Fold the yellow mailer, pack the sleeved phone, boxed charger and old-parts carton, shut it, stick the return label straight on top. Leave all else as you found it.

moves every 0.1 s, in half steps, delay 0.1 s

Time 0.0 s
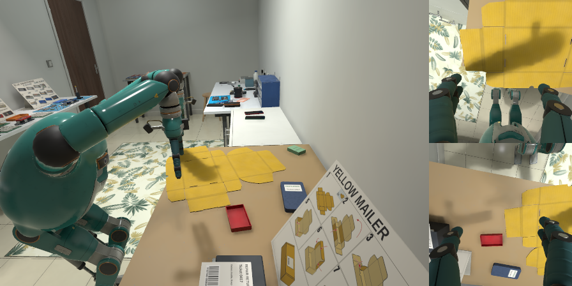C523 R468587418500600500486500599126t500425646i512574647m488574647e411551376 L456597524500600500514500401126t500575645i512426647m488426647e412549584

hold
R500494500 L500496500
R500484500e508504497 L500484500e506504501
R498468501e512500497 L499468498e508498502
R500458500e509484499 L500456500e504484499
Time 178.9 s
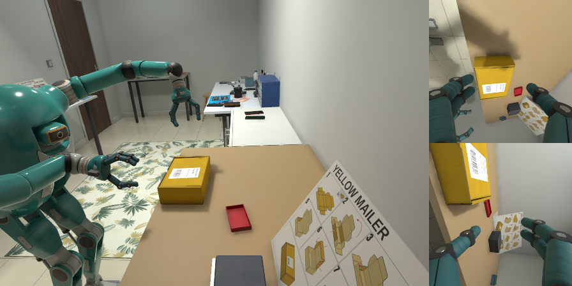C523 R427601429598518489518402499069t500457646i512543647m488543647e360575364 L464585514517589458597478494090t500554645i512447646m488448646e390532577

done
